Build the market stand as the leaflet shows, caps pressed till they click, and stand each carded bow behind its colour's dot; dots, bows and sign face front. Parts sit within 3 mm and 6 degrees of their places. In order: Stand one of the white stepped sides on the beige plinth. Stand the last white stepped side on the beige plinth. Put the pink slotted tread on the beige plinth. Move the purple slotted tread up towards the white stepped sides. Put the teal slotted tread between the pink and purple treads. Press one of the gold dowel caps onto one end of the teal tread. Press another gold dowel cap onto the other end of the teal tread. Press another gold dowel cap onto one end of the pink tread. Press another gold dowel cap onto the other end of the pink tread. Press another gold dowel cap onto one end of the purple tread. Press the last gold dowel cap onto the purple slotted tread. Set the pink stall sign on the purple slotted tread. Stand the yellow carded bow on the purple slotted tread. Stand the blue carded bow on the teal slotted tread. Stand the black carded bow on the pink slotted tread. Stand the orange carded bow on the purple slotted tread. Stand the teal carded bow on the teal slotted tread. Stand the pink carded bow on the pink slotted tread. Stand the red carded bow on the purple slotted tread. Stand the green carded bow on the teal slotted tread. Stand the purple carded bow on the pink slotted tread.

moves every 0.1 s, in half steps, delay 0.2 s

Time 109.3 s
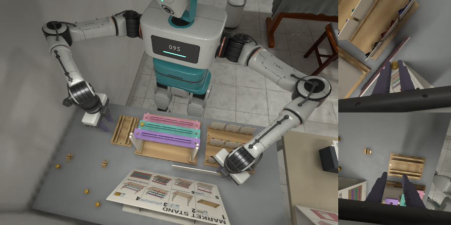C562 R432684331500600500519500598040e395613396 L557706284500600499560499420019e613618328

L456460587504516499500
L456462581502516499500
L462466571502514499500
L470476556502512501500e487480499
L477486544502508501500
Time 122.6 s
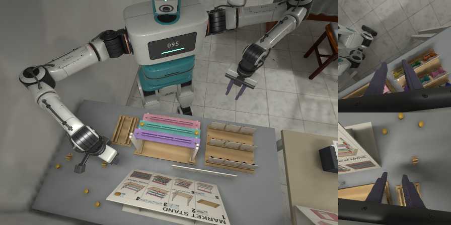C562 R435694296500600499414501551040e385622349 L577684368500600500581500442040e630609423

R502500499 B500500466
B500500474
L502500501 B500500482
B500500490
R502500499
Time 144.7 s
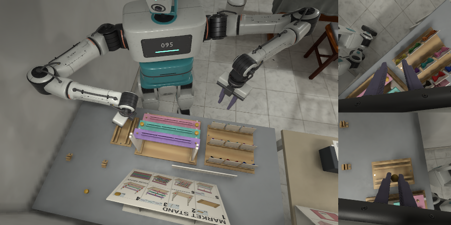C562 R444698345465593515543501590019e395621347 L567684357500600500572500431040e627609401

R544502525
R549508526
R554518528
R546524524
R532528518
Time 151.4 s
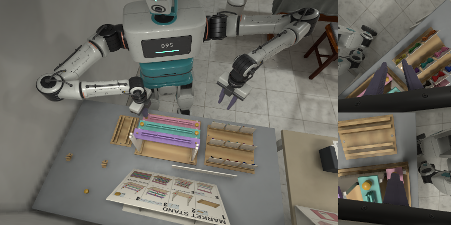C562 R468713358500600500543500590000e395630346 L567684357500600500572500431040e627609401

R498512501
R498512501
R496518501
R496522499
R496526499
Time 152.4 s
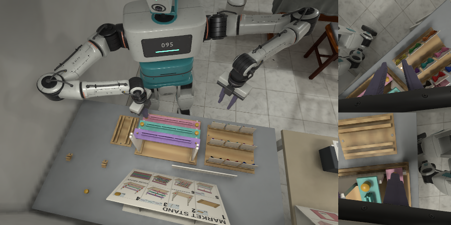C562 R468714358501600499543500590000e395631346 L567684357500600500572500431040e627609401

R499502502
hold
hold
R499478502
R499454502502502501540
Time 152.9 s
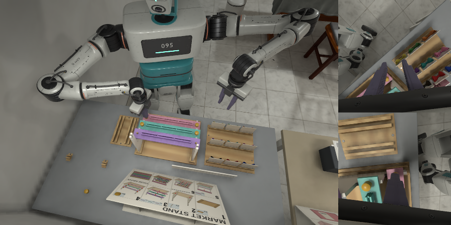C562 R468714358501600499543500590000e395631346 L567684357500600500572500431040e627609401

R495442495500502500540
R488442489500500500540
R482456480500502500540
R478474475500502500540
R475488472500502500527
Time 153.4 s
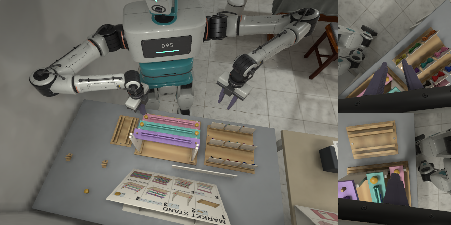C562 R466701356501600500544500590004e392625348 L567684357500600500572500431040e627609401

R470498469
R461508457501504502500
R452514449501506502500e469504530
R455514450500504500500
R461512457500504500500
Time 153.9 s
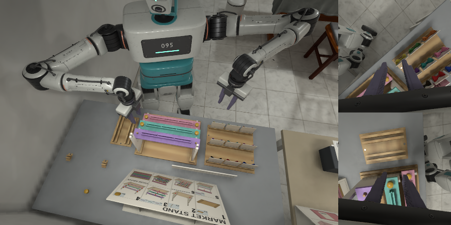C562 R457700346500600500546500589041e384624355 L567684357500600500572500431040e627609401

R463514458498504501500
R463514457498504499500
R454516447497504497500
R445518439497506497500
R451518443496506495500
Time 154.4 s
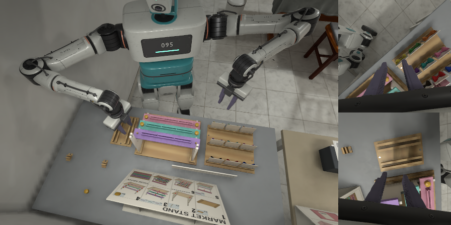C562 R446704334502600500550499587041e377626362 L567684357500600500572500431040e627609401

R462514455495504495500
R470512459495504495500
R472512454494504493500
R479514440493504491500
R482518430493506490500
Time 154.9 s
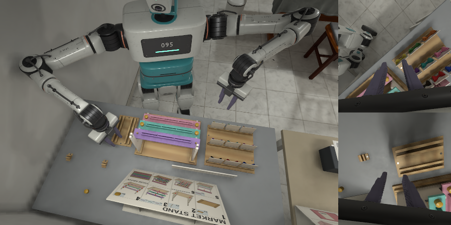C562 R434708320507600496554500584041e372629369 L567684357500600500572500431040e627609401

R493516438493504491500e508502485
R500510450494502493500e512498482
R505510445495504495500
R507514431495506495500
R509520414496506495500
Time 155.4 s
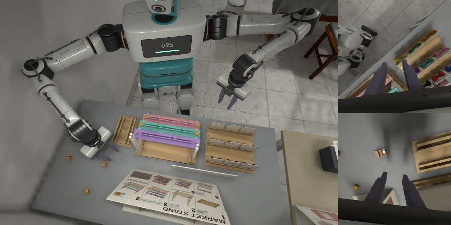C562 R431712303514599491557499582041e374630366 L567684357500600500572500431040e627609401

R508522402497506497500
R508522396498506499500
R508522398498508501500e573516442
R508524402498508501500e585518440
R505520407498506501500
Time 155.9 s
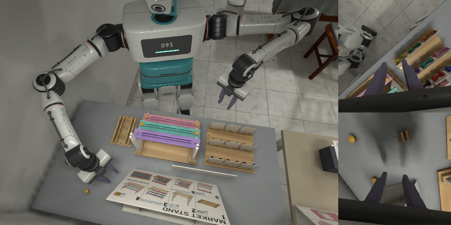C562 R434718277517598488561499579041e387634353 L567684357500600500572500431040e627609401

R505516430498504501500
R503512453498504501500
R501504475
hold
hold
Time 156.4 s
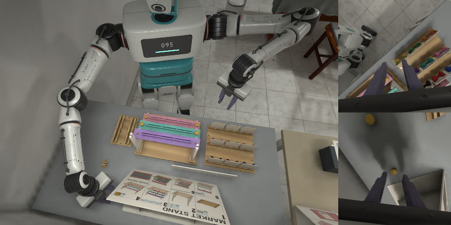C562 R435722258517598487565499576041e410640340 L567684357500600500572500431040e627609401

hold
R500522500
R500542500499500502500
R500548500
R499538498
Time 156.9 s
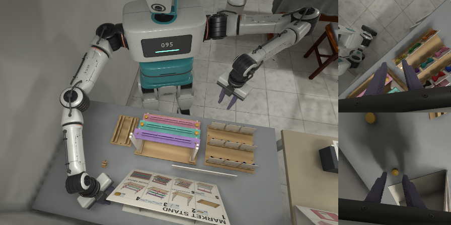C562 R435725258516598487565499576041e412641339 L567684357500600500572500431040e627609401

R502522499
hold
R500500500
R500500500500500500460
R500500500500500500460
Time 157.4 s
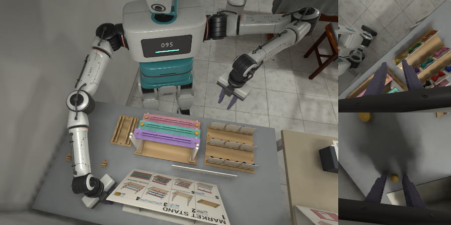C562 R435732258516598486565500576041e415646339 L567684357500600500572500431040e627609401

R500500500500500500460
hold
R500500500500500500475
hold
hold
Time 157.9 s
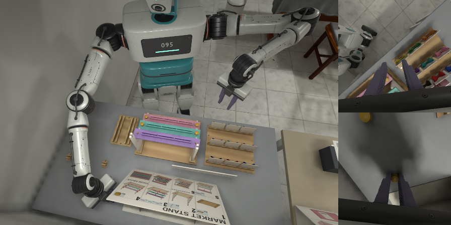C562 R435732258515598486565500576019e415646339 L567684357500600500572500431040e627609401

hold
R500474500
R500446500
R502420501e470452502
R505404503e470444504
R505394505e476444505
R506392507e482446503
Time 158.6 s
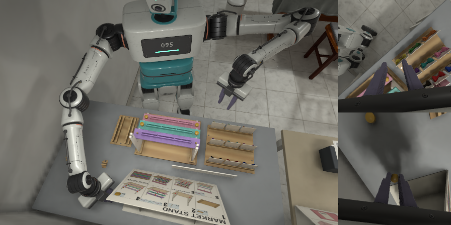C562 R435721258515598486565501576019e410640339 L567684357500600500572500431040e627609401

R508394506e492446502
R507398504502498499500
R507410504
R507428504
R505442503
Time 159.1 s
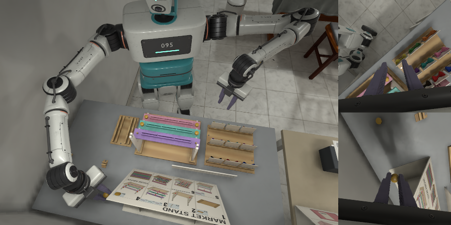C562 R437692259516598486565500576019e406625341 L567684357500600500572500431040e627609401

R505446503
R507436502
R507428504500498500500
R510436506
R512454507
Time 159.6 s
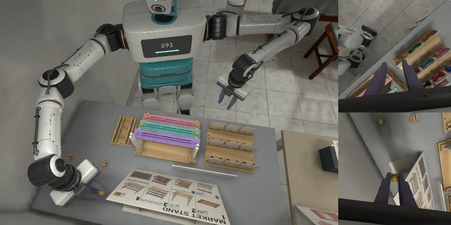C562 R439673260516598487564500577019e408617341 L567684357500600500572500431040e627609401

R518472512500498500500
R525482516500496500500e497484505
R533492520500496500500e493488506
R542498523500496500500e493494504
R559504533502494499500e493498506
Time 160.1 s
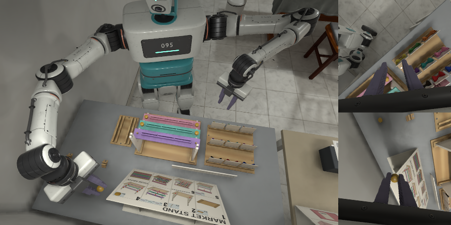C562 R443662263516598487562500578019e409611341 L567684357500600500572500431040e627609401

R577506543501490498500e497498503
R588508552500490500500
R593508555500490500500
R594508554501488498500
R594508554501488498500e526494490
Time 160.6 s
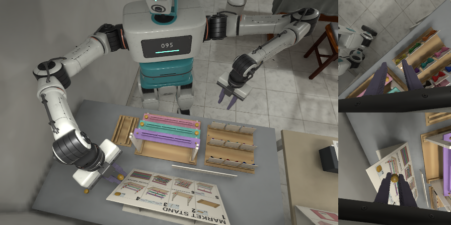C562 R461662273517598488557501582019e408610342 L567684357500600500572500431040e627609401

R594508554502488499500e535492490
R594508554500490500500e540494489
R594508554500490500500e543494490
R594508554499488498500e549496488
R594508554501488498500e554494491
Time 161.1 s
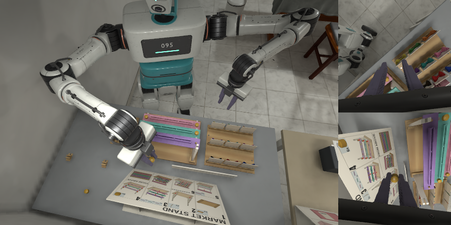C562 R488665288518598490548500588019e416609340 L567684357500600500572500431040e627609401

R593508555502490499500
R592508553500490500500
R589508551499490498500
R577506543499490498500
R560508535500492500500
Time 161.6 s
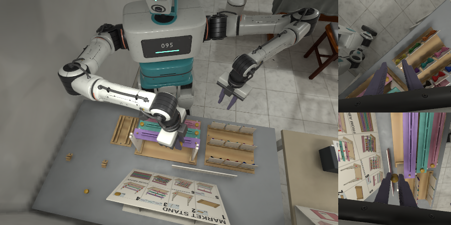C562 R514667304519598492539500592019e432607337 L567684357500600500572500431040e627609401

R543518525
R530528517499498498500e523504500
R517538510
R510544506500498500500
R505560503
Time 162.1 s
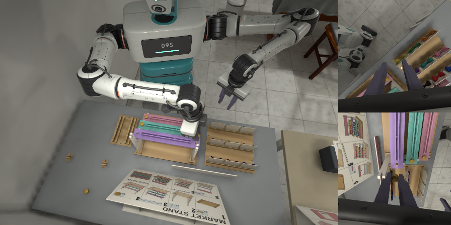C562 R530671312519598493533500594019e444609337 L567684357500600500572500431040e627609401

R505572503
R502564501
R502546499
R500524500
hold
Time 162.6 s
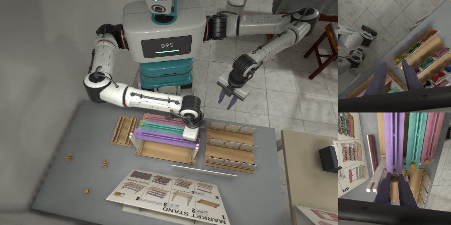C562 R532688313519598493532500595019e446617336 L567684357500600500572500431040e627609401

hold
R500500500
hold
R498502499
R495506495
R495510497
R498510499e500498500
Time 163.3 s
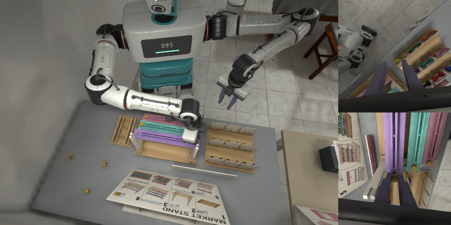C562 R531691313519598493532500595019e446619335 L567684357500600500572500431040e627609401

R500510500
R500510500
R498512501
R498516501
R496522501
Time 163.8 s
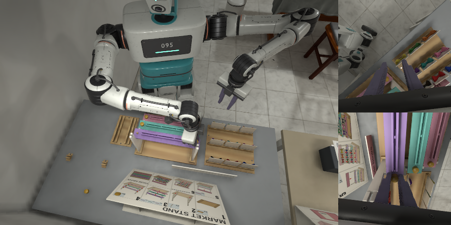C562 R531693313520598493532500595019e445619335 L567684357500600500572500431040e627609401

R496526501
R496526501
R496524501
R494528500
R494530500
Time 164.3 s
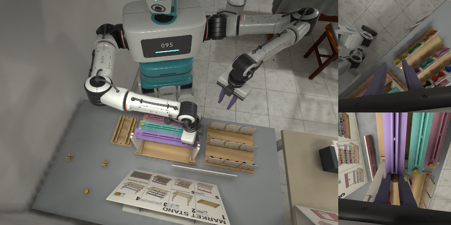C562 R531695313521598492532500595019e445620335 L567684357500600500572500431040e627609401

R501502498500500500500
R499502498501500502500
hold
R498502499501500502500
R499502498
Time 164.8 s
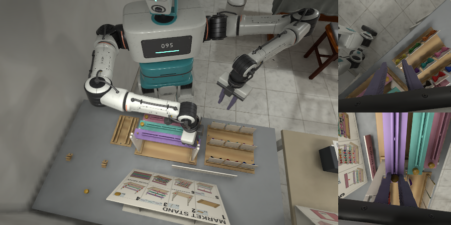C562 R531695313521598493532500595019e444621335 L567684357500600500572500431040e627609401

hold
hold
R499502498500500500510
R500502500501500502506
hold
hold
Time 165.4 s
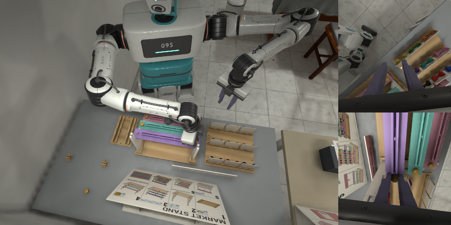C562 R531695313520598493532500595019e445621335 L567684357500600500572500431040e627609401

hold
R498500501
hold
hold
hold
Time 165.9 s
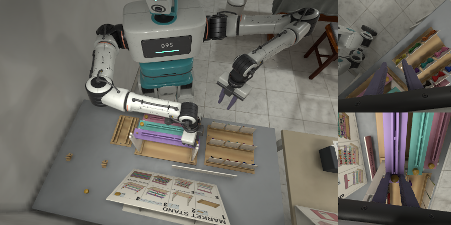C562 R530695313519598493532500595025e445621335 L567684357500600500572500431040e627609401

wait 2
R500482500
R500468500501500502500
R502476499502500508500
R504490499504500513500
R502498499507500519500
R502498499507500519500
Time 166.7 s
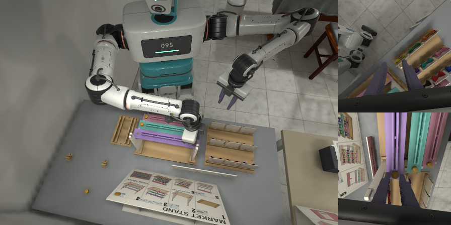C562 R530691313517598494532500595025e447618335 L567684357500600500572500431040e627609401

R502498499505500517500
R500498500504500513500
R501500502502500508500
hold
hold
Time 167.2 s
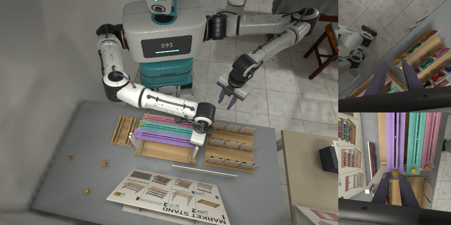C562 R531690313501600500532500595025e460618338 L567684357500600500572500431040e627609401

R499500498500500500475
hold
hold
hold
hold
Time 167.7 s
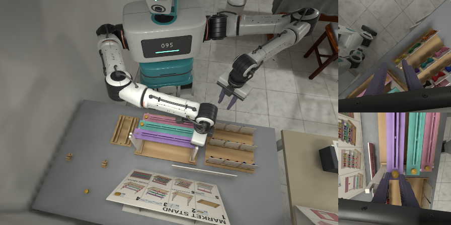C562 R531690313500600500532500595025e461618339 L567684357500600500572500431040e627609401

hold
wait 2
R500502500
R501506502
R501510502
R498514501
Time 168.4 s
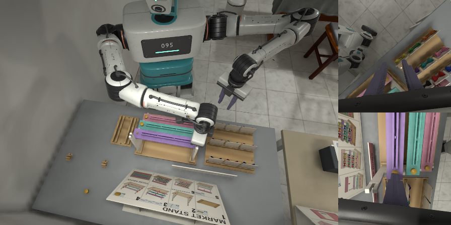C562 R531690313500600500532500595000e461619339 L567684357500600500572500431040e627609401

R498520501500500500500
R496524501
R497528503
R497534503
R497538503e498512499
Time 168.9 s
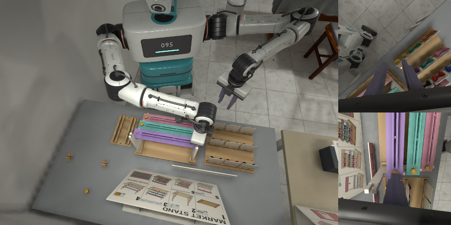C562 R531690313500600499532501595000e460619338 L567684357500600500572499431040e627609401

R495544504e499512498
R495548504
R501502498502500501500 L501502496
hold
hold
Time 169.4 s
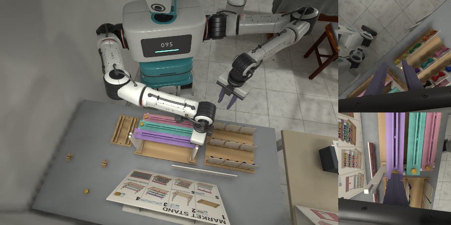C562 R531690313501600499532501595000e460618338 L567684357500600500572499431040e627609401

R499504502
hold
hold
R501506502
R499514502
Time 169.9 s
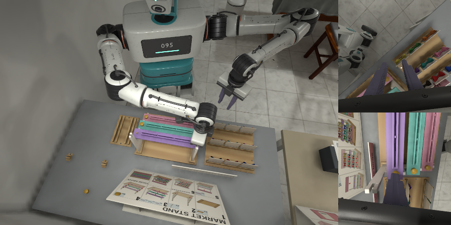C562 R531690313500600500532500595000e461618339 L567684357500600500572500431040e627609401

R499524502
R498530501
R496536501
R496540499
R496542499
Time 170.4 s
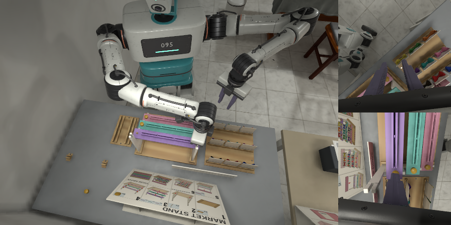C562 R532691313501600499532501595000e460618338 L567684357500600500572499431040e627609401

hold
R494544502
R492540502
R494542502
hold
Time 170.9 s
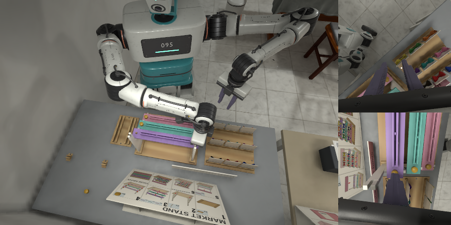C562 R532691313501600499532501595000e461619338 L567684357500600500572499431040e627609401

R494544502
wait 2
R494522502
R494494502
R496454501
R500414500500500500540
R499402498500500500540e508450512
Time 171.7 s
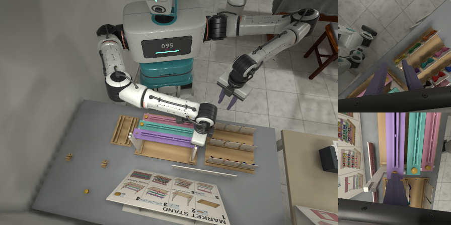C562 R531690313500600500532500595000e461619338 L567684356500600500572500431040e627609401

R497412497501500502540e506452515
R486440494501502502540e496464509
R474468491500506500536e481482499
R458492483500508500500
R442508479500510500500
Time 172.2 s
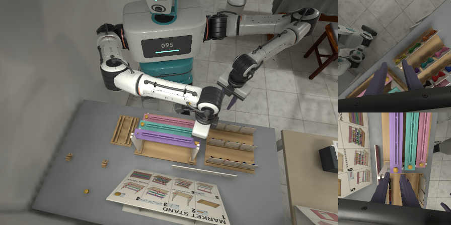C562 R529668312500600500533500594038e461608341 L567684357500600500572500431040e627609401

R424518474500516500500
R410522467500518500500
R403524465500518500500e416504491
R403526467501518502500
R405524467500518500500
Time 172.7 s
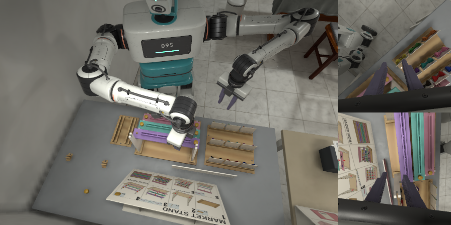C562 R509671305500600499546501589042e444609337 L567684357500600500572500431040e627609401

R405526467499518498500
R405526465497520497500e422510510
R407524466496520495500
R407522466494518493500
R405524465494518493500
